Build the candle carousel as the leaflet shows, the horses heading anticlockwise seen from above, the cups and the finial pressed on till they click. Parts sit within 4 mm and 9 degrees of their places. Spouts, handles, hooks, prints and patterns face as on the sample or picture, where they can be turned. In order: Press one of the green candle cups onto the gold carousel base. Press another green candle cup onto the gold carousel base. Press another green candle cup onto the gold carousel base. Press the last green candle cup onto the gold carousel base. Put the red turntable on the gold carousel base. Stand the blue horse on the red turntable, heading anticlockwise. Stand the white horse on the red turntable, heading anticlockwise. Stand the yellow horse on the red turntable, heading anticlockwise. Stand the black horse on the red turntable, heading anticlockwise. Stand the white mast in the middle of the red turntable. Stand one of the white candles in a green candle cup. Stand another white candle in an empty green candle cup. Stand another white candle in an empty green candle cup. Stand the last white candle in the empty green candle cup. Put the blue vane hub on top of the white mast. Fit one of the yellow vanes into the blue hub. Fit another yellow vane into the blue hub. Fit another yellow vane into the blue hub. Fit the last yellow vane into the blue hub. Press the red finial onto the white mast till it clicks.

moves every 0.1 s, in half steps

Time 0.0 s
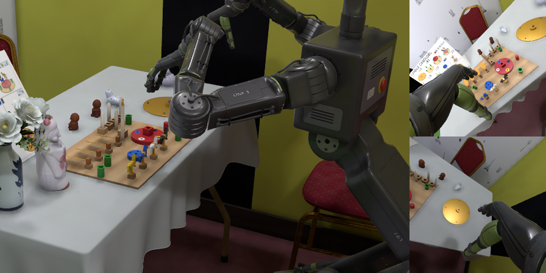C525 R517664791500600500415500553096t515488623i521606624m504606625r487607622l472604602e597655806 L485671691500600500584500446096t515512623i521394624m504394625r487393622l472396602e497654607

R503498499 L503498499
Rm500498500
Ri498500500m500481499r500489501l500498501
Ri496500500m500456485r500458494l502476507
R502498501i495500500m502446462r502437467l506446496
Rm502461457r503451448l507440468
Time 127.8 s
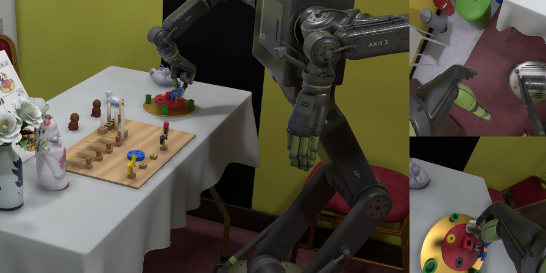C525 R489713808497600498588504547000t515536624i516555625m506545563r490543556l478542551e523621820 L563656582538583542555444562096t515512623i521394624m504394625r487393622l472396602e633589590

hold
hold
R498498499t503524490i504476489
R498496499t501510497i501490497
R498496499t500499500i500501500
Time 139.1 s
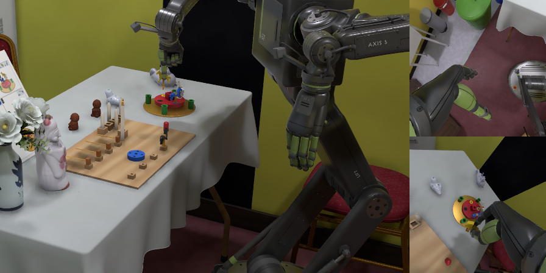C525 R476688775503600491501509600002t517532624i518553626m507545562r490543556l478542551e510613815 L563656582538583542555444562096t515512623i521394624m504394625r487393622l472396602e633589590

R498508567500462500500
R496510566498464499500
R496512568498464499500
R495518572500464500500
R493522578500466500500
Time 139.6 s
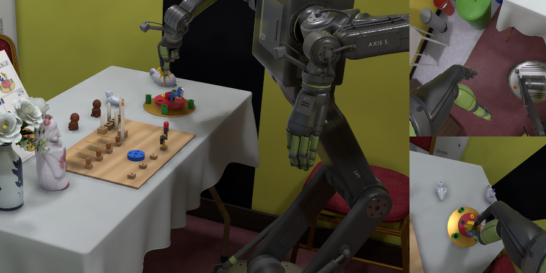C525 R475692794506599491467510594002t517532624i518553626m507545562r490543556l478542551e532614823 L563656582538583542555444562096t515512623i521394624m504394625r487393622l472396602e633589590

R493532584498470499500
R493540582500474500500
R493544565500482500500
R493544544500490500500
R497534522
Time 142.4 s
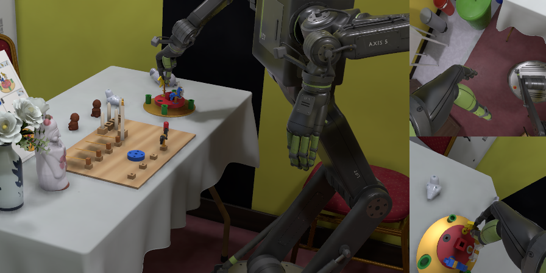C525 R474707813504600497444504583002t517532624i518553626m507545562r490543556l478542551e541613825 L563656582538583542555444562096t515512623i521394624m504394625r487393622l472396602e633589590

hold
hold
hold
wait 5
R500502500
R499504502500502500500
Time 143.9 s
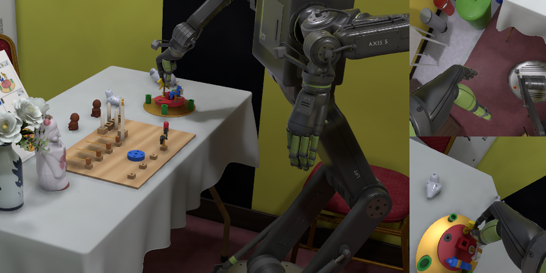C525 R474709813503600498445504583002t517532624i516554626m507545562r490543556l478542551e539613824 L563656582538583542555444562096t515512623i521394624m504394625r487393622l472396602e633589590

hold
hold
R500504500t502521492i504480491m500500501r500500501
R500506500498502499500t503530487i506471485
R499506497498504499500
R499504497i506470484
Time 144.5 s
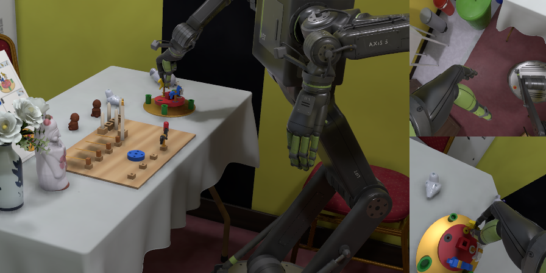C525 R474710813503600497446504584001t518533624i516553626m507545563r490543556l478542551e538613824 L563656582538583542555444562096t515512623i521394624m504394625r487393622l472396602e633589590

R499506497500504500500t502529487r500500499
Rm500500499
R501506498499502497500
R501506498499502497500
hold
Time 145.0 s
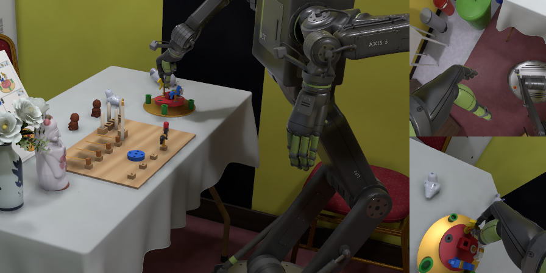C525 R474710813504600497448505585000t518534623i516553626m507545563r490543556l478542551e537614824 L563656582538583542555444562096t515512623i521394624m504394625r487393622l472396602e633589590

R501506498
R501508498
hold
Rt501528488
hold
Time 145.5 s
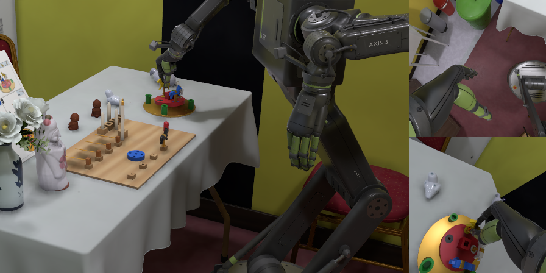C525 R474711813503600497448505586000t517534623i516553626m507545562r490543556l478542551e537614824 L563656582538583542555444562096t515512623i521394624m504394625r487393622l472396602e633589590

hold
hold
R501492498t501525490i506472486
R501478498t500521492i505475488
R500480500t500519493i504478490
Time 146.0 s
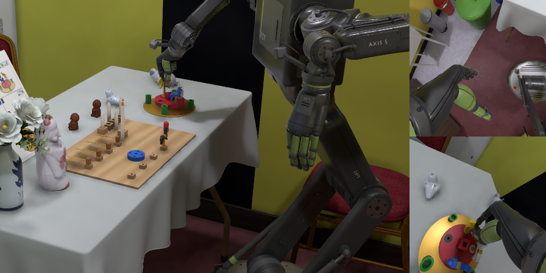C525 R474709813504600497448505585000t516534624i516553626m507545562r490543556l478542551e538613824 L563656582538583542555444562096t515512623i521394624m504394625r487393622l472396602e633589590

Rt500517494i504480491
Rt500516495i503482492
R496498499t501515495i503483493
Rt501515495i501484493
Rt504514496i499485494
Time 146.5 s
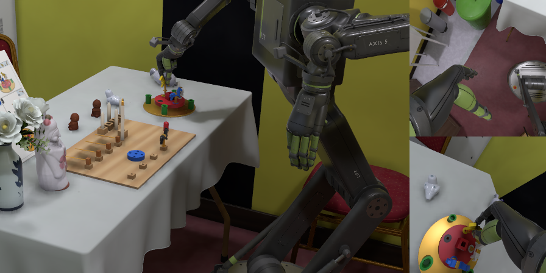C525 R474708813504600497448505585001t513533624i518553626m507545562r490543556l478542551e539613825 L563656582538583542555444562096t515512623i521394624m504394625r487393622l472396602e633589590

Ri503486495
Rt504514496
R500498500500502500500
R499498497504510501500
R497498497506520500500
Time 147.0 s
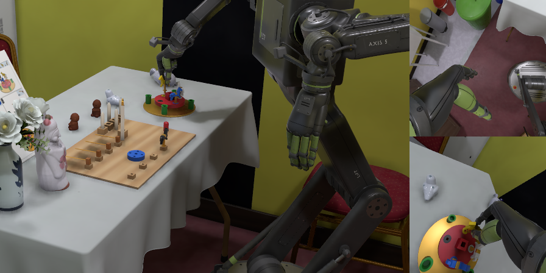C525 R474707813503600497451504587001t515533624i518553626m507545562r490543556l478542551e538613824 L563656582538583542555444562096t515512623i521394624m504394625r487393622l472396602e633589590

R496500494509528499500
R496498494511534499500
R498498495511532499500
R497498497508524501500
R498500499504514499500
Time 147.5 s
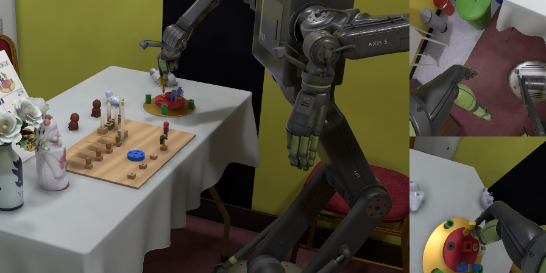C525 R473707812503600505475496597001t515533624i518553626m507545562r490543556l478542551e527615822 L563656582538583542555444562096t515512623i521394624m504394625r487393622l472396602e633589590

hold
hold
hold
Rt504513496
hold
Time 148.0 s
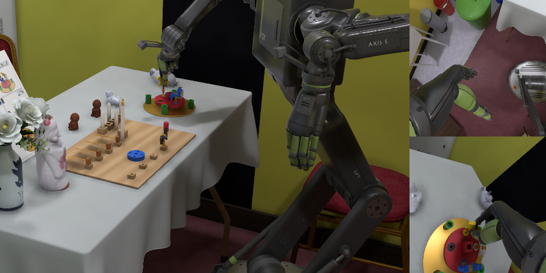C525 R474707813504600505478496597002t516533624i518553626m507545562r490543556l478542551e526615822 L563656582538583542555444562096t515512623i521394624m504394625r487393622l472396602e633589590

hold
hold
hold
hold
hold
R501500498500494500500
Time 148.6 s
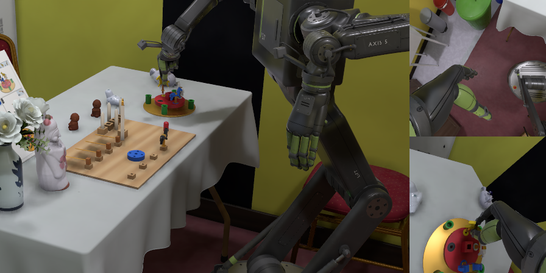C525 R474707813504600505477496597002t517532624i518553626m507545562r490543556l478542551e526615822 L563656582538583542555444562096t515512623i521394624m504394625r487393622l472396602e633589590

R501504498500486500500
R501508498501488498500
R501508498
R499510497
R499510497
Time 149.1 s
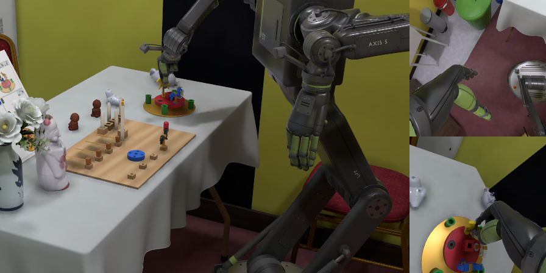C525 R474710812504600506471496596002t517532624i518553626m507545562r490543556l478542551e526615822 L563656582538583542555444562096t515512623i521394624m504394625r487393622l472396602e633589590

hold
R500502500
hold
hold
Rt502516495i501484493m500500501
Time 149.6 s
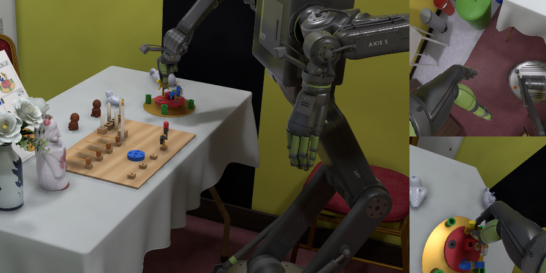C525 R474710812504600506471496596002t517533624i518553626m507545562r490543556l478542551e526615822 L563656582538583542555444562096t515512623i521394624m504394625r487393622l472396602e633589590

R500504500498502499500t503525490i503475487r500500501
R500506500498504499500t504530487i504471484
R500506500498504499500
R501506498499504497500r500500499
hold
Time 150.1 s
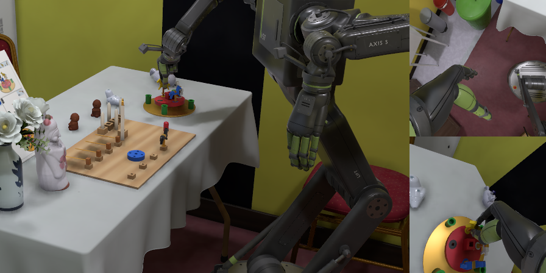C525 R474710812505600505473497596000t516534624i517553626m507545563r490543557l478542551e525615821 L563656582538583542555444562096t515512623i521394624m504394625r487393622l472396602e633589590

hold
R502508501498502499500
R502508501498504499500
hold
R501508498
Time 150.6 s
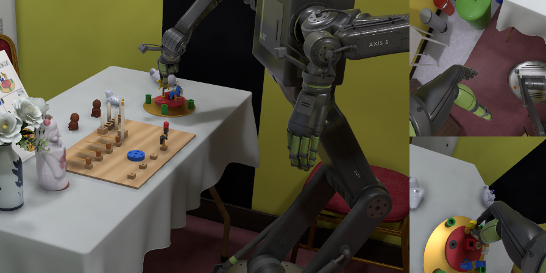C525 R474711812505600504475497597000t516534624i517553626m507545563r490543556l478542551e525615821 L563656582538583542555444562096t515512623i521394624m504394625r487393622l472396602e633589590

hold
hold
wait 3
R501502498t503516495i503483493
R501496498t500502500i500498500
R500494500t499498500i498502500
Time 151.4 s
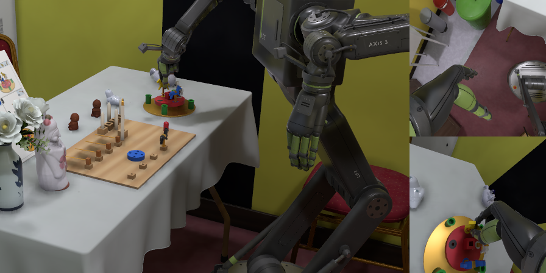C525 R474710812505600504475498597001t517533624i520554627m507545563r490543556l478542551e526615821 L563656582538583542555444562096t515512623i521394624m504394625r487393622l472396602e633589590

R500492500t500496499i497503499
R500484500497500503500t500493500i498512500m500499502r500499502l500499501
R500474500494500506500t499493500i497516499m500499506r500498504l500499504
R500472500494500506500t499497501i498508499m500499507r500499503l500499503
R500478500t499502500i499500499m500500504r500499506l501499505
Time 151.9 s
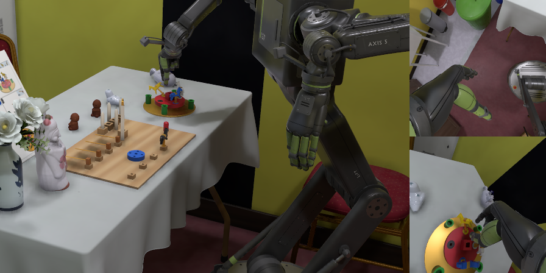C525 R474705812502600500475500597016t516525624i515568626m507544569r490541559l478540554e531614823 L563656582538583542555444562096t515512623i521394624m504394625r487393622l472396602e633589590

R500488500499500502500m500500502l500500503
R498496499t500503500m500500502r500499505l500500503
Rr500500502
Ri500499500m499500502r500500502
Rm499500502l501500501
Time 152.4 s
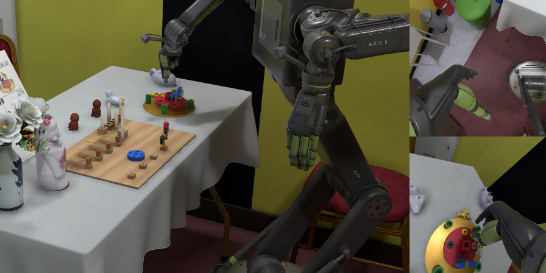C525 R474704812501600500475500597011t515529624i515565625m507543572r490540565l478540558e533614823 L563656582538583542555444562096t515512623i521394624m504394625r487393622l472396602e633589590

Rm500500502
Rm500500502
Rl500499501
R497500501t500494500i500506500
R494504506t500485500i500515500
R489508513
R481518525
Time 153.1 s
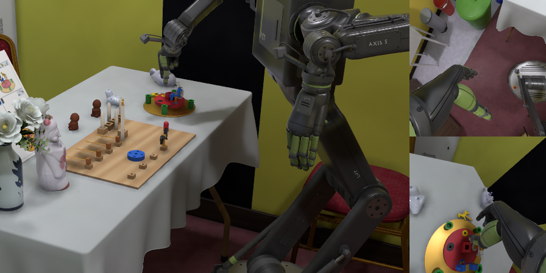C525 R473705814501600500475500597029t515517624i515578626m506543574r490540566l479539559e532614823 L563656582538583542555444562096t515512623i521394624m504394625r487393622l472396602e633589590

R471528535498500499500
R464538543494502494500
R465542547489506488500
R471538543489506488500
R478532533492506493500
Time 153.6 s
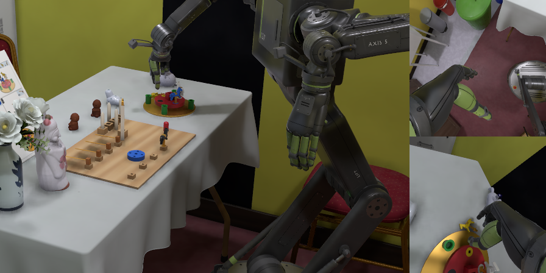C525 R465715824508599493479509597033t515514624i515580625m506543574r490540566l479539559e523616821 L563656582538583542555444562096t515512623i521394624m504394625r487393622l472396602e633589590

R489526520495504496500
R495518509
R497508501
hold
R500500500
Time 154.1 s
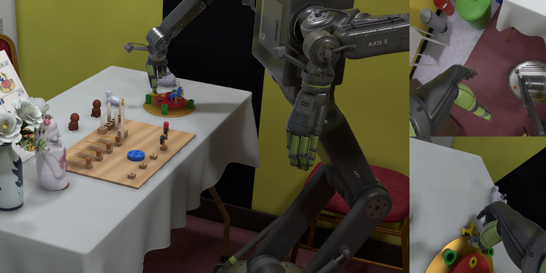C525 R463720827509599490481511597033t515514624i515580625m506543574r490540566l479539559e519617819 L563656582538583542555444562096t515512623i521394624m504394625r487393622l472396602e633589590

hold
R500498500
hold
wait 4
R501502498501502498500
R501508498501504498500
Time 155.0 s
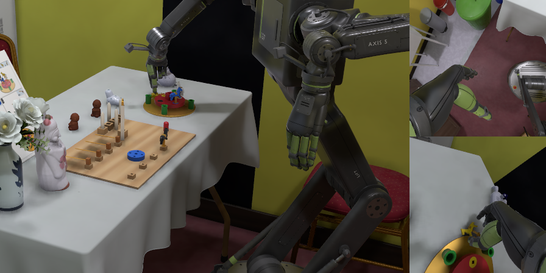C525 R464720827510599491481511598033t515514624i515580625m506543574r490540566l479539559e519617819 L563656582538583542555444562096t515512623i521394624m504394625r487393622l472396602e633589590

R500510500
R498510499
R499510497
R501510498
R500510500
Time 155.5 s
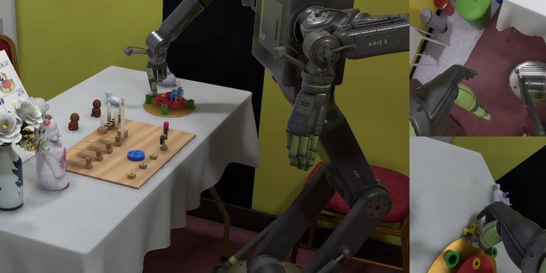C525 R464723827510599491482511598033t515514624i515580625m506543574r490540566l479539559e516618818 L563656582538583542555444562096t515512623i521394624m504394625r487393622l472396602e633589590

R500510500
R501508498
hold
R500498500
R500498500
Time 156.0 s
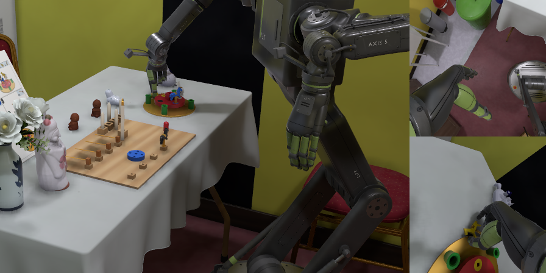C525 R464725827510599491482511598033t515514624i515580625m506543574r490540566l479539559e515619817 L563656582538583542555444562096t515512623i521394624m504394625r487393622l472396602e633589590

hold
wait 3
Rt500506500i500495500
R499498497499502502500
Rt500505500i500495500
Rt500504500i500495500
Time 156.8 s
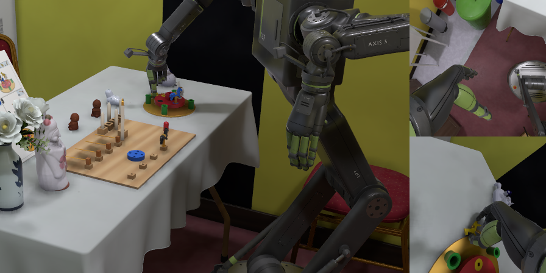C525 R464724827509599490483511598025t515519624i515575625m506543574r490540566l479539559e516619817 L563656582538583542555444562096t515512623i521394624m504394625r487393622l472396602e633589590

R500500500t500503500i500495500
Rt500503500i500495500
Rt500504500i500495500
Rt500502499i500497499
Rt500507498i501493498m500500498r500500498l500500499
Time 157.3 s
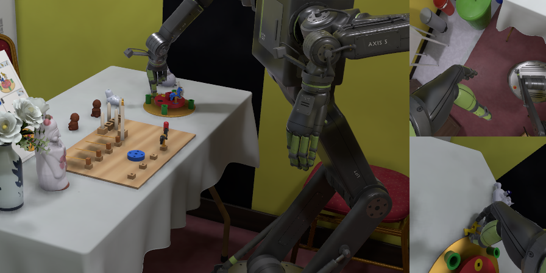C525 R464725827509599490483511598021t515521624i515571625m506543574r490540566l479539559e516619817 L563656582538583542555444562096t515512623i521394624m504394625r487393622l472396602e633589590

Rt500511498i501488497m500500497r500500497l501500497
Rt500511498m500500497
Rt501512498m500500497r500500497l501501497
Ri501491498m500500497r500500497
R500500500t501510498m500500497r500500497l500500498
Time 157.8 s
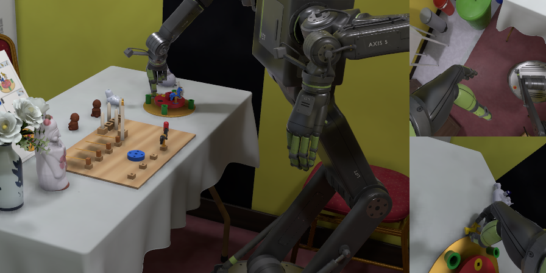C525 R464724827509599490483511598016t515524624i515567624m506543569r490540561l479540555e516619817 L563656582538583542555444562096t515512623i521394624m504394625r487393622l472396602e633589590

R500496500m500500497r500500497l500500498
R500490500
R500482500t500510498i502489497m500500497r500501497l500501498
R500476500
R499474497
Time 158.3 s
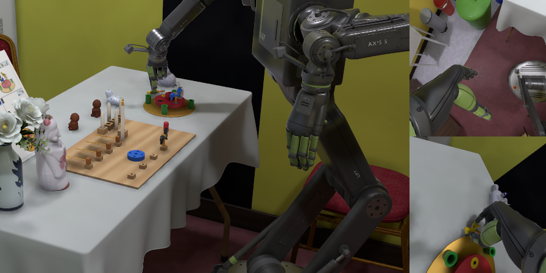C525 R464720827509599490483511598015t516525624i516567625m506543565r491541557l479541552e518617819 L563656582538583541555444562096t515512623i521394624m504394625r487393622l472396602e633589590

R499484497m500501498r499501499l500501499
R500494500
hold
Rm500501499r500501499
R497498497
R490494492
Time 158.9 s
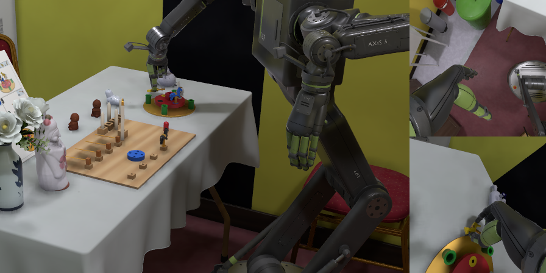C525 R464719827509599490483511598016t516525624i516567625m506545563r490542556l478542551e519617819 L563656582538583541555444562096t515512623i521394624m504394625r487393622l472396602e633589590

R480490485
R469486473502498501500
R459482459504498501500
R455482440506498502500
R454482425506496502500
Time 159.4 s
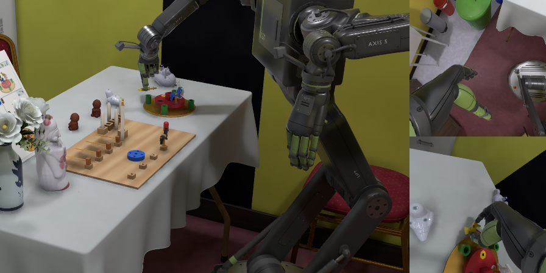C525 R455716818508599493482509598016t516525624i516567625m506545563r490542556l478542551e513618816 L563656582538583541555444562096t515512623i521394624m504394625r487393622l472396602e633589590

R463486416506496502500
R477490412504498501500
R495494410504498501500
R511496411506496502500e464502475
R529498415506496502500
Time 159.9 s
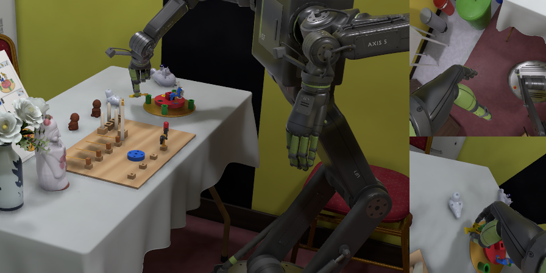C525 R451713795507600498479503598016t515525624i516567625m506545563r490542556l478542551e502619809 L563656582538583542555444562096t515512623i521394624m504394625r487393622l472396602e633589590

R542500419504498501500
R555502424504498501500
R563502433504496501500
R571504440504496501500
R574506449504498501500
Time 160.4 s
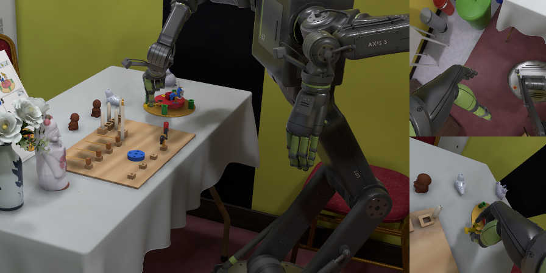C525 R466714776504600502476499597016t515525624i516567625m506545563r490542556l478542551e498622805 L563656582538583542555444562096t515512623i521394624m504394625r487393622l472396602e633589590

R580510457504498501500
R582512464506496502500
R583516473506496502500e487524483
R582518483504498501500
R572520493504498501500
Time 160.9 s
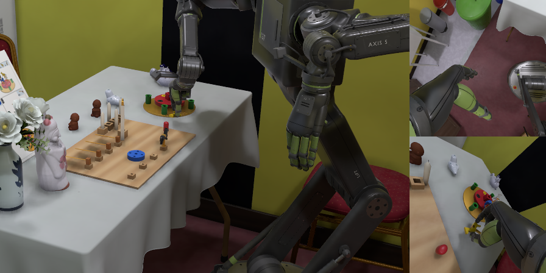C525 R489717767502600507473494596016t515525624i516567625m506545563r490542556l478542551e495629801 L563656582538583542555444562096t515512623i521394624m504394625r487393622l472396602e633589590

R561522500
R546518501503498499500
R531514502t499509498i501488497
R516508503
R504502501500500500500
